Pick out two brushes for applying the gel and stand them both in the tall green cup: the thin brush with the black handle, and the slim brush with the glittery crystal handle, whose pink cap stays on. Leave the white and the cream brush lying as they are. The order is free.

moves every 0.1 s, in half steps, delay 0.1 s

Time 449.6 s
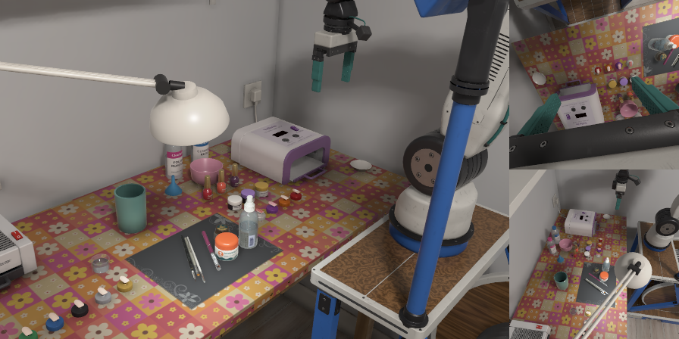C528 R550602552500600500432500427110

hold
R492504494
R480512486500502500483
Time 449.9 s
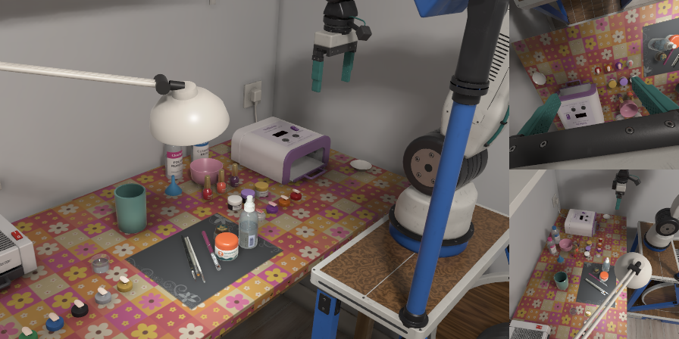C528 R549602551500600500432500427110

R459526474497506501500
R436540458497510501484
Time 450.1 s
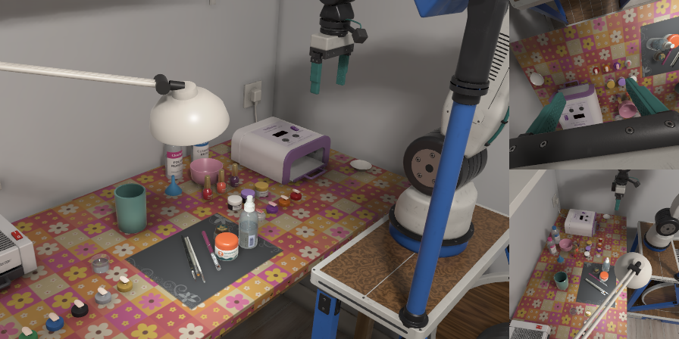C528 R545605548500600499430500428093

R421550447497512501500
R415554442499512502484
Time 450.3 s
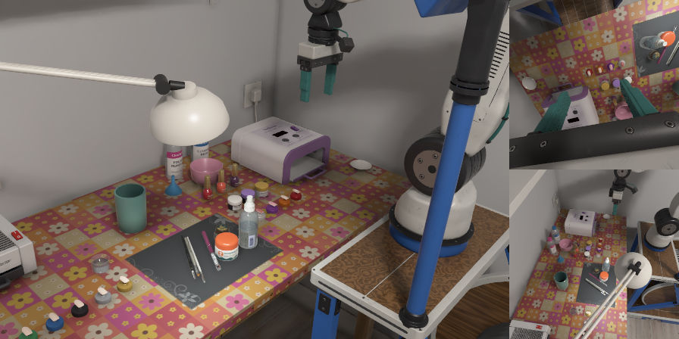C528 R536610543500600499427499431077

R413556441499514502500
R414556439496514503484
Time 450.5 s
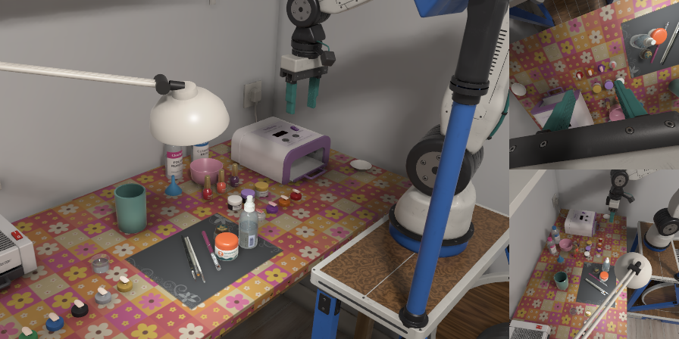C528 R527616536500600499424499435061

R414556439498514504500
R415556437500514504492
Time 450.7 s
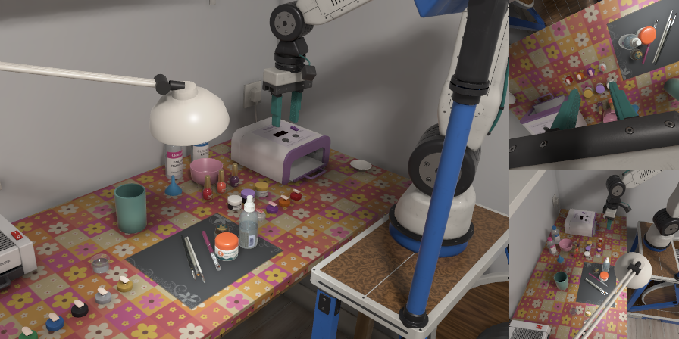C528 R517622529499600498420498440045

R415556436500514504500
R415558436498514504484
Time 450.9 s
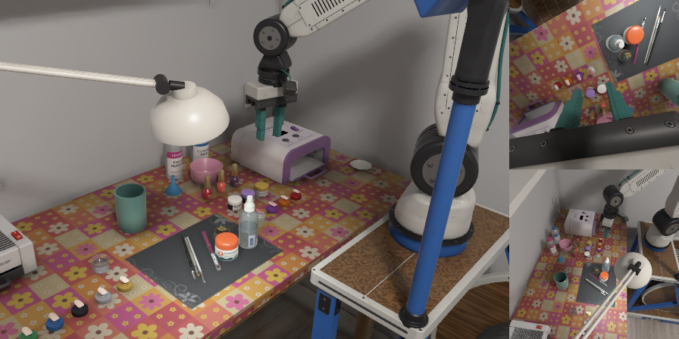C528 R508629522498600499417498444037

R420562436500516504500
R424566435500516504500
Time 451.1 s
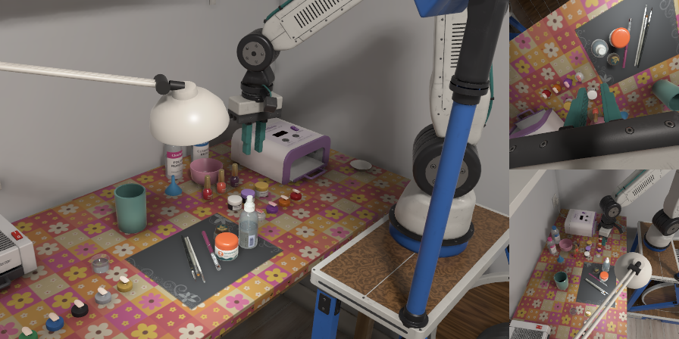C528 R499636515497600499414497449021

R434570433500516504500
R444576431501516503500
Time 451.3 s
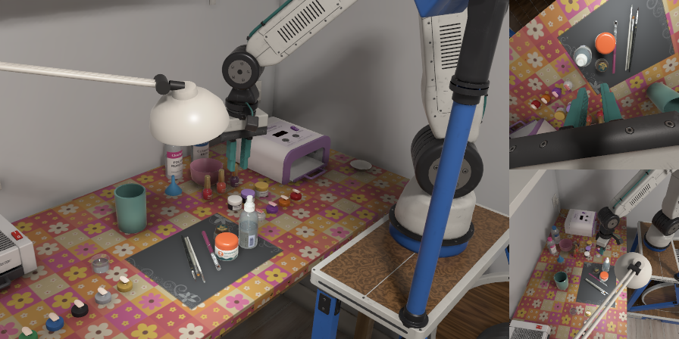C528 R492643508496600500411497454021

R462582427500516500500
R479586424498514499500
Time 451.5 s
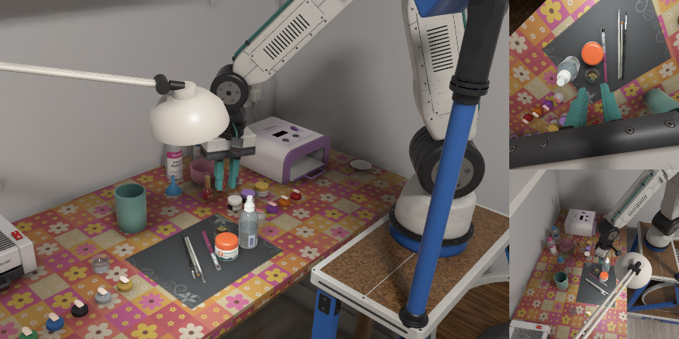C528 R488652500497600500409497460021

R491584425499512497500
R499582427500510496500
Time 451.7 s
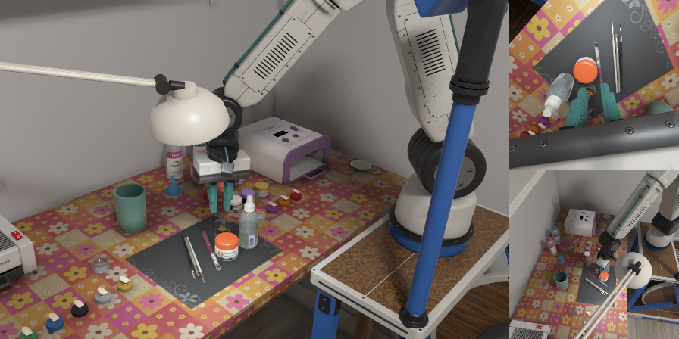C528 R487662492498600500407498464021

R501568441499508497500
R503548461498506499500
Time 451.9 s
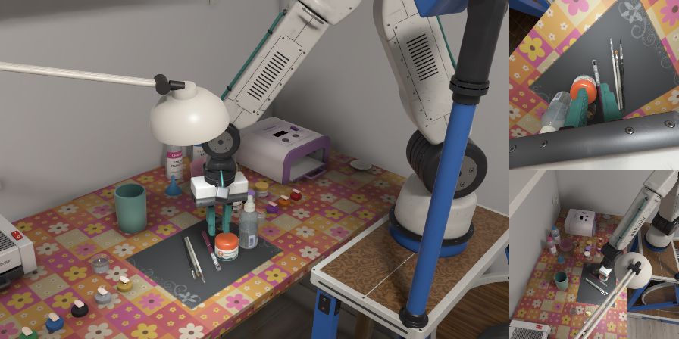C528 R487670485500600501406500467021

R503526479
hold
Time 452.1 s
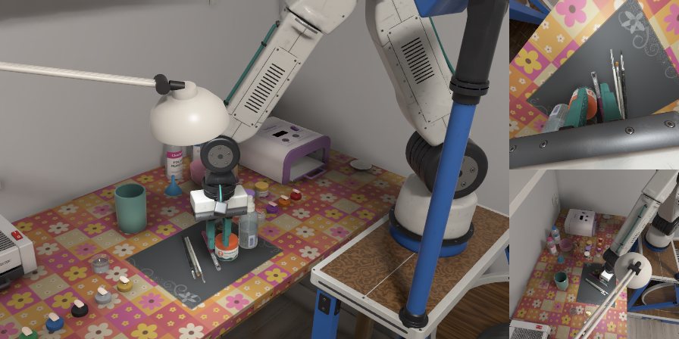C528 R487673482500600500405500468021

R498500499500500500500
hold
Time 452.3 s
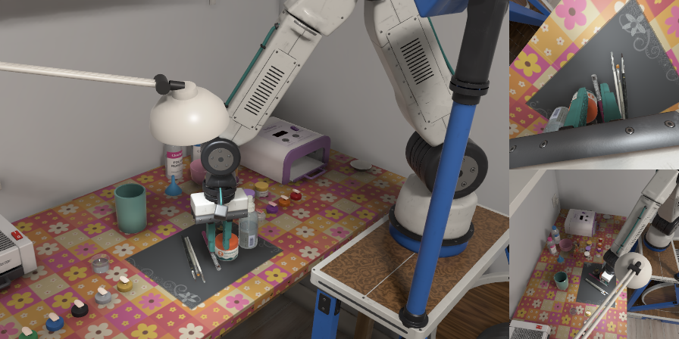C528 R487673482500600500405500468021

R500500500
R501510498
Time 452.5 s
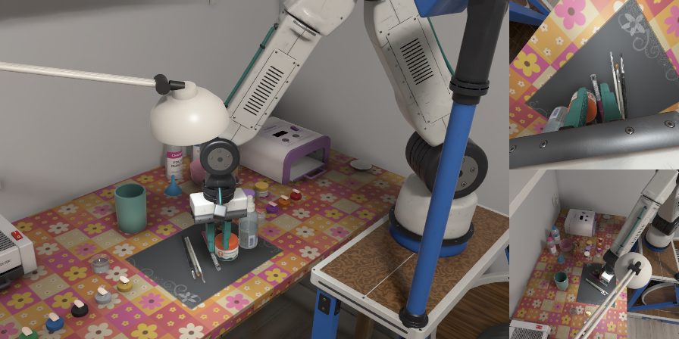C528 R487673482500600500405500468021

R501528498
R500544500
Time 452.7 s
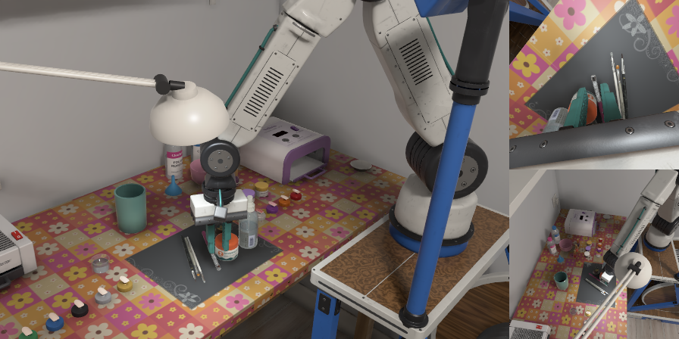C528 R487676482500600500405500468021

R500556500
R500550500
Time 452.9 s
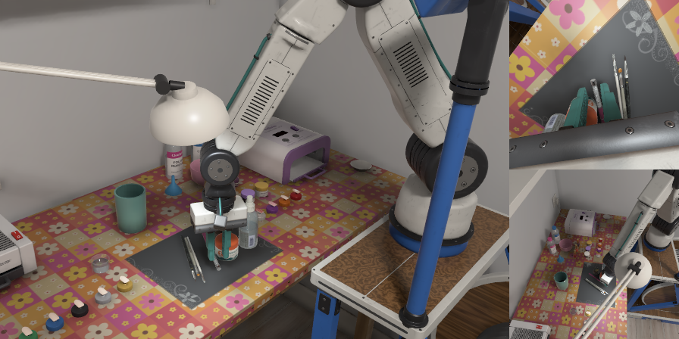C528 R487682482500600500405500468021

R500532500
R500514500
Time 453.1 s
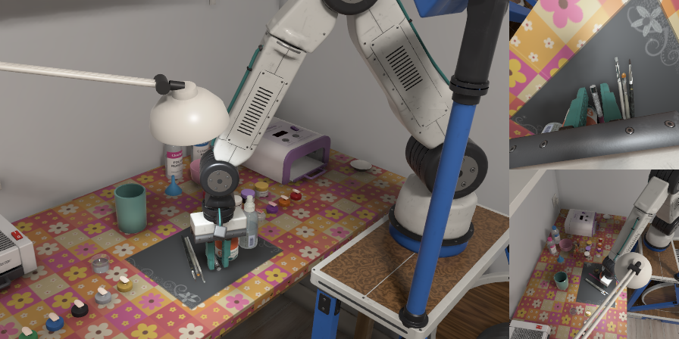C528 R487686482500600500405500468021

hold
hold
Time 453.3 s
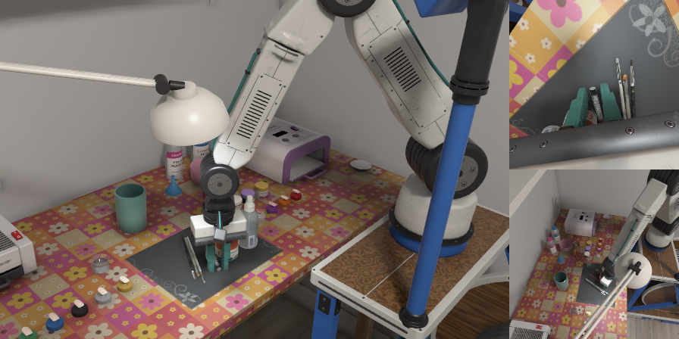C528 R487687482500600500405500468021

R500500500500500500494
hold
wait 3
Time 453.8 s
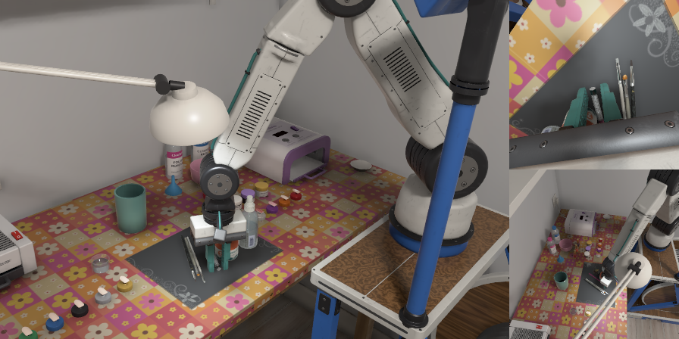C528 R487687482500600500405500468015

R502500501500500500495
hold
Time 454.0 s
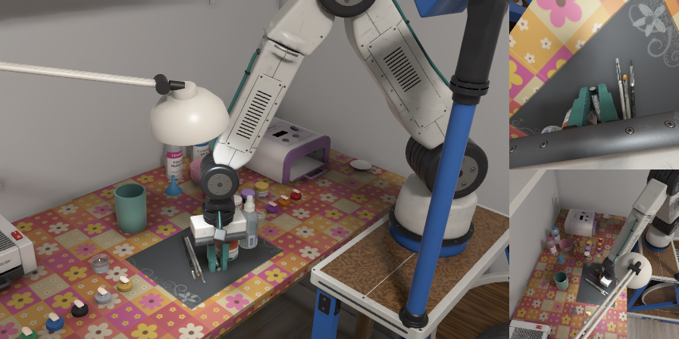C528 R487687482500600500405500468010

R500500500500500500497
hold
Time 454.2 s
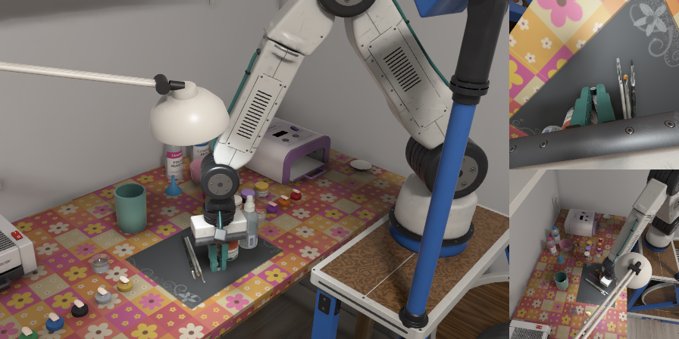C528 R487687482500600500405500468009

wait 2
R500500500500500500497
hold
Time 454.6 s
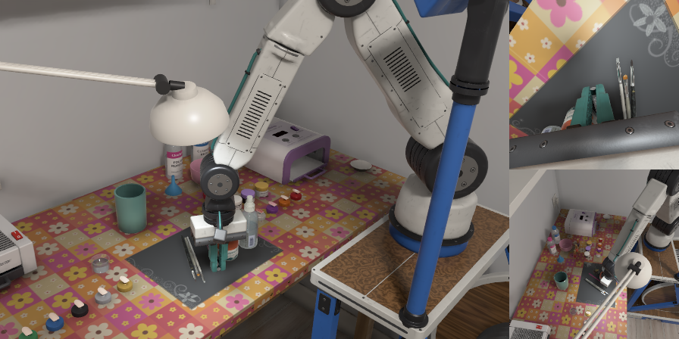C528 R487687482500600500405500468008

hold
R498486499
R498470499
R496444498
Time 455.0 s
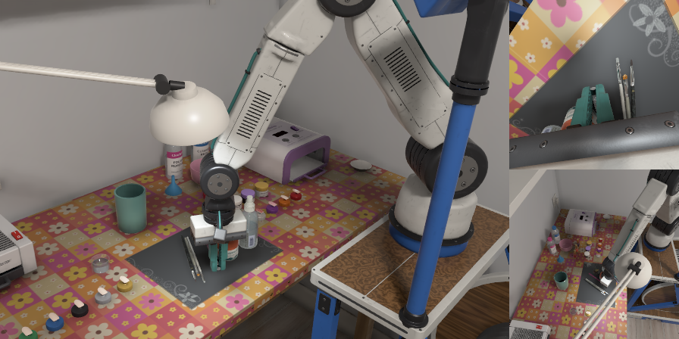C528 R487685482500600500405500468008

R491424500498502499500
R477416511494510499500
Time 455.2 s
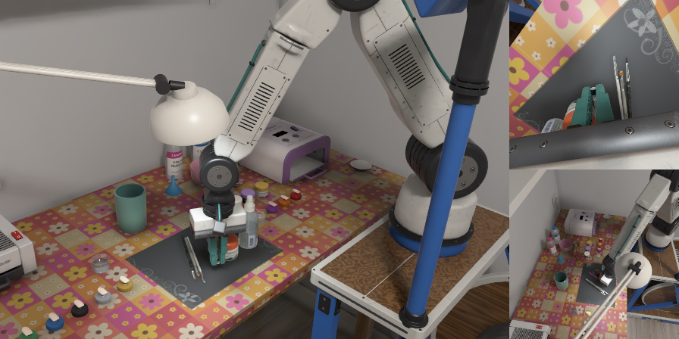C528 R486678482500600500405500468008

R462420524485516499500
R445424541473526501500
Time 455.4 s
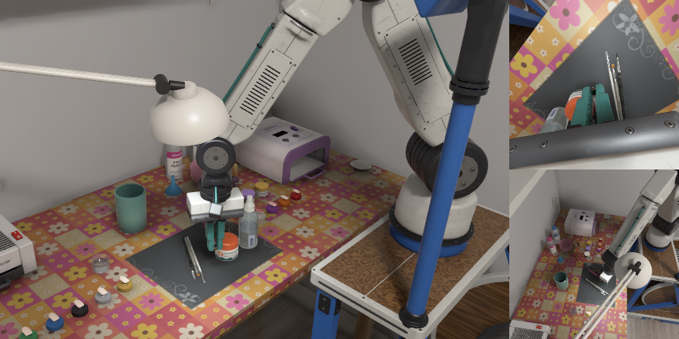C528 R483668483500600496404499473008

R433428552463534503500
R429432557456534504500
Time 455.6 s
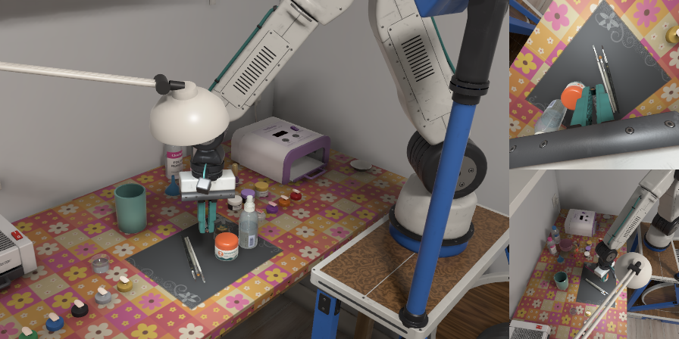C528 R476660488499599485401496484008

R430436555455534505500
R430438555455534505500
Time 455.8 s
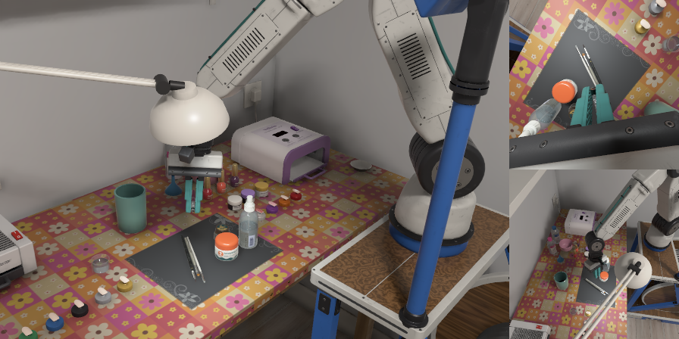C528 R469653494494595469400493498008

R430438555453532506500
R431440556451530510500
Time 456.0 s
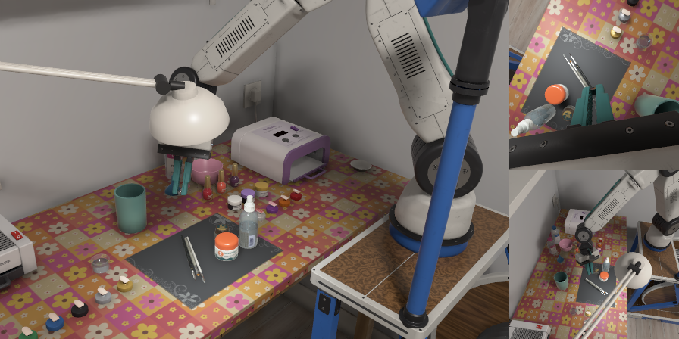C528 R461645500487588454401492512008

R431440556452530513500
R433440557452530513500
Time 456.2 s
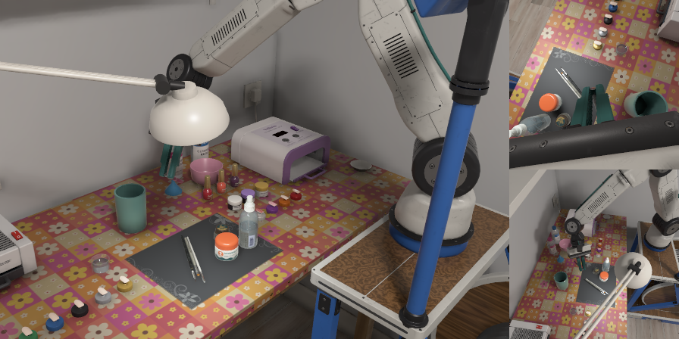C528 R453639507478577440404492525008

R435442558452528513500
R435442558452528513500
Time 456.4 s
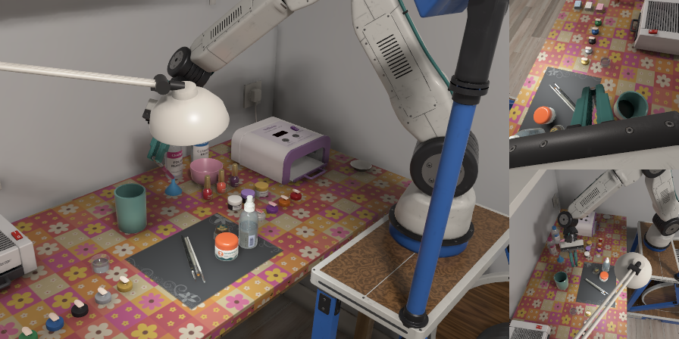C528 R446632513467564431407493537008

R439446553455526512500
R457460539466518511500
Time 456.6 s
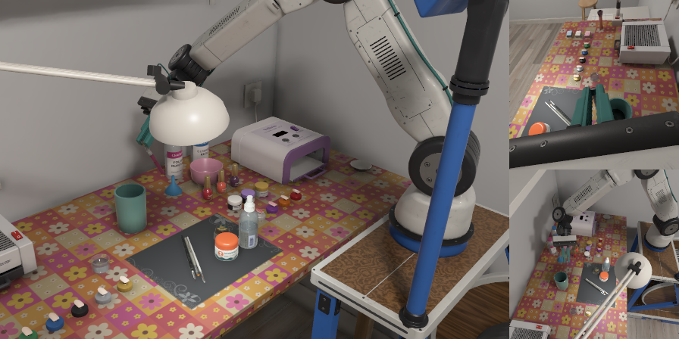C528 R438625520457549424412497548008

R473476525479512508500
R488490512488506503500
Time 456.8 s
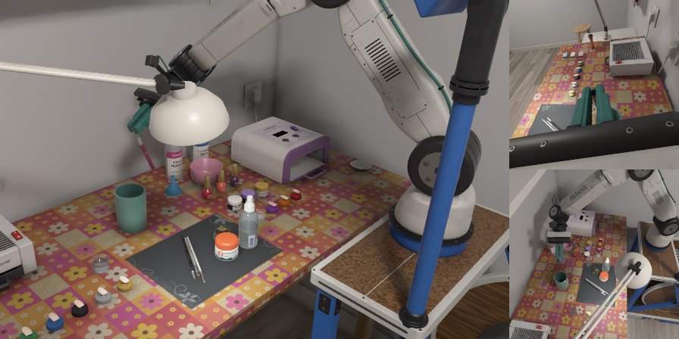C528 R434621524451539422415499553008

R496498503496502500500
hold
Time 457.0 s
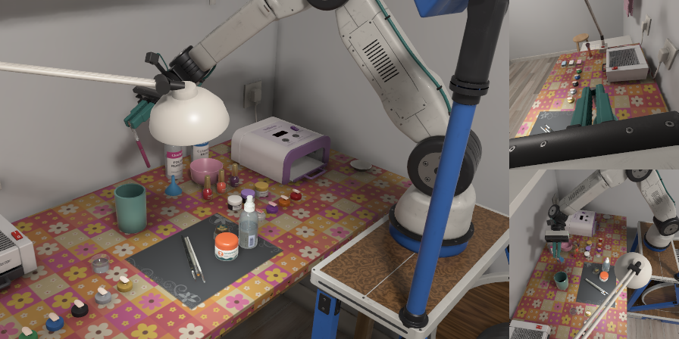C528 R433621525450536422416500554008

hold
R501502498
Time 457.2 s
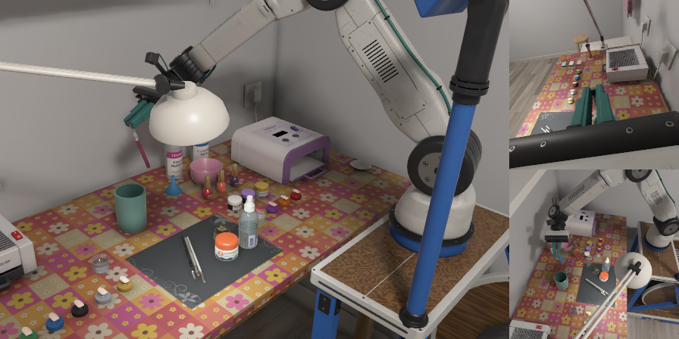C528 R433620525449536422416500554008

hold
hold
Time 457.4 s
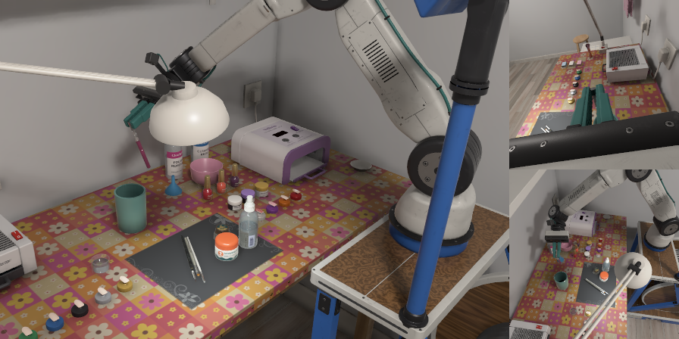C528 R433621524449536422416500554008

R501500498
hold
R501500498
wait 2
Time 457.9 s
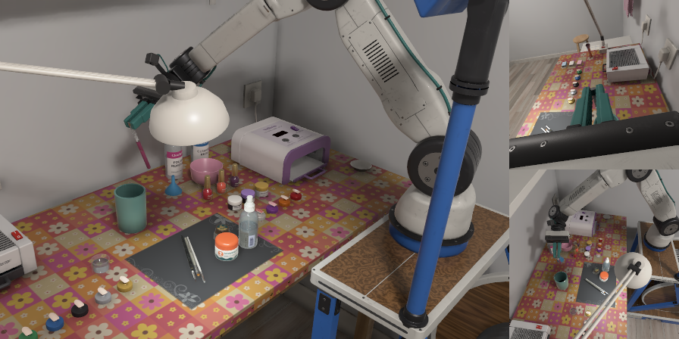C528 R433621524449536422416500554008

R488502483
R477506465
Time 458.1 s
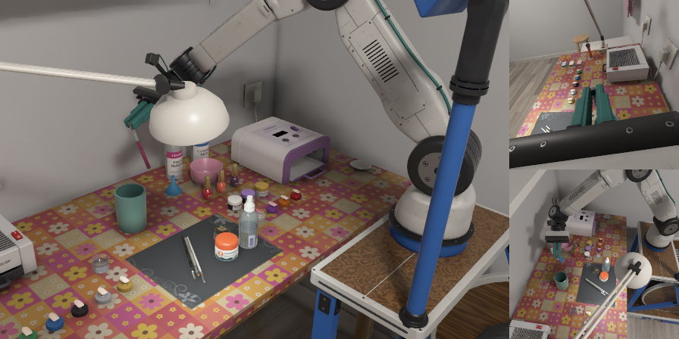C528 R432621523449536422416500554008

R466516446
R461526442
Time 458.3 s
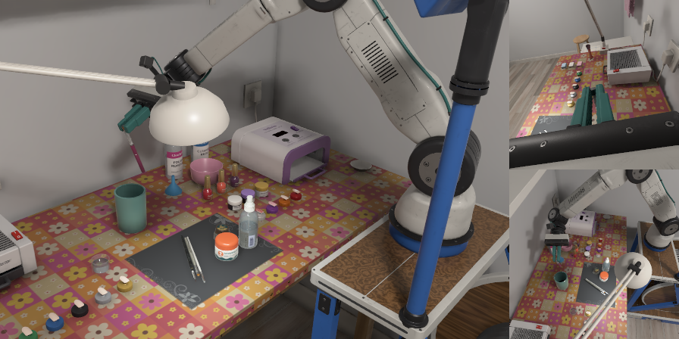C528 R429622517450536422416500554008

R471552458
R490576484
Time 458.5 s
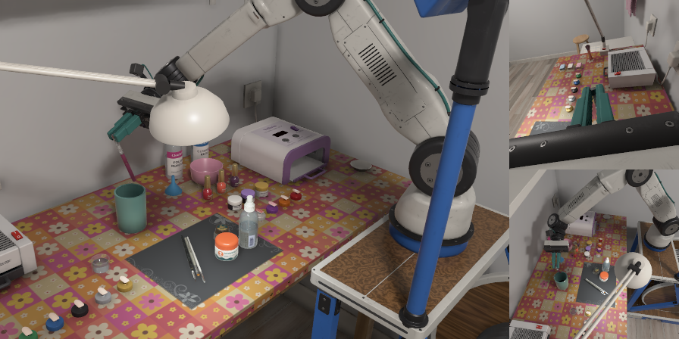C528 R425628512450536422416500554008

R500588500
R503588504
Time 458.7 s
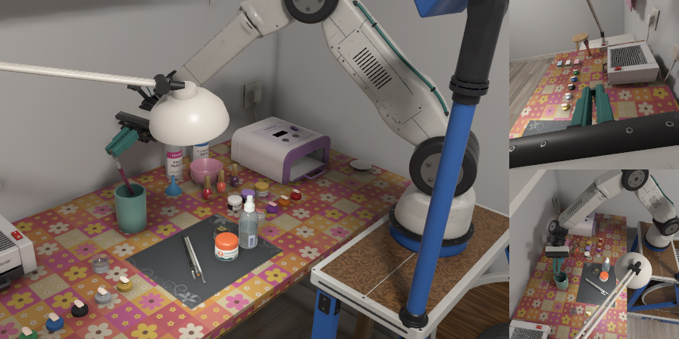C528 R425637512450536422416500554008

R503576504
R502558501
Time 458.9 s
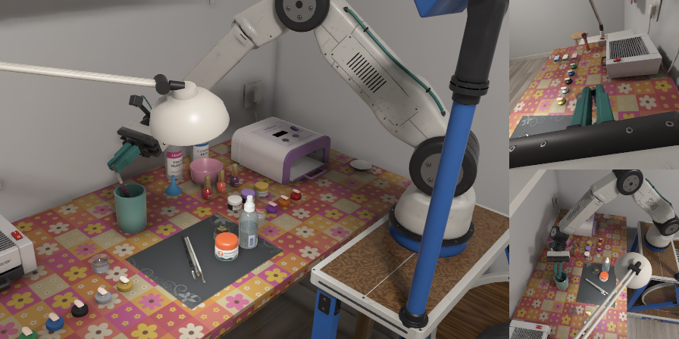C528 R425646512449536422416500554008

R500538500
R500522500500500500516
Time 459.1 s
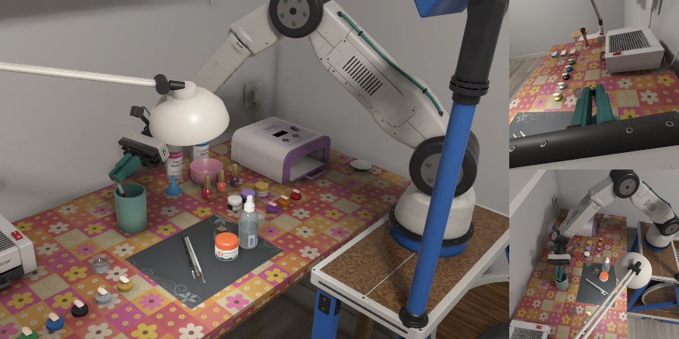C528 R425651512449536422416500554008

R500508500
hold
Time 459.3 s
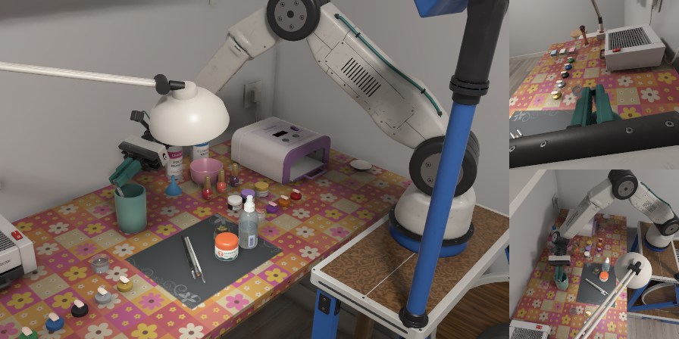C528 R425652512449536422416500554008

hold
hold
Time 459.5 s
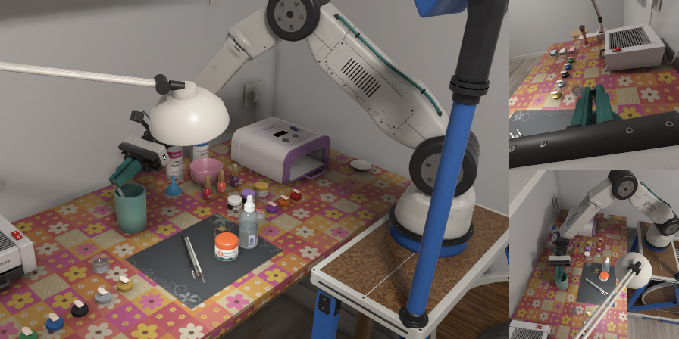C528 R425652512449536422416500554024

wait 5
R499498502
hold
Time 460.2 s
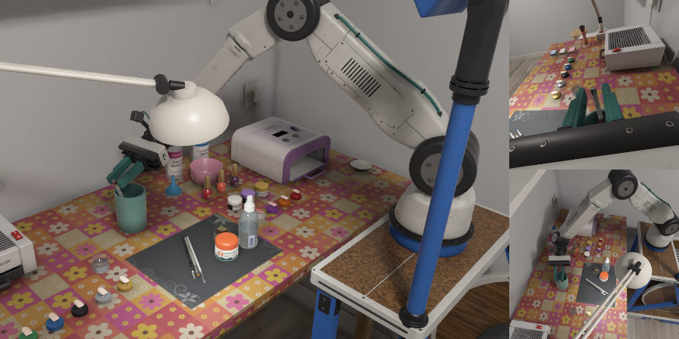C528 R425652512449536422416500554024

hold
hold
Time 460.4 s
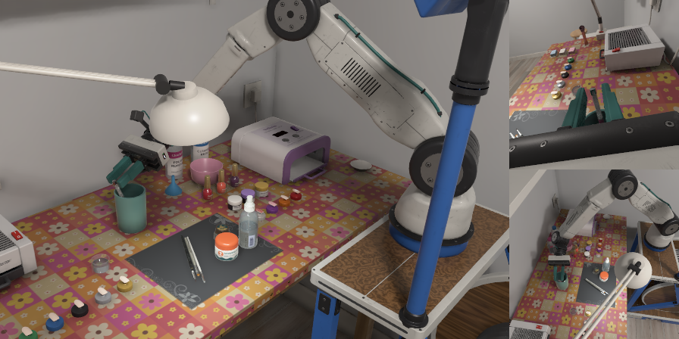C528 R425652512449536422416500554024

R507492508
R514480518
R526466530502498501500
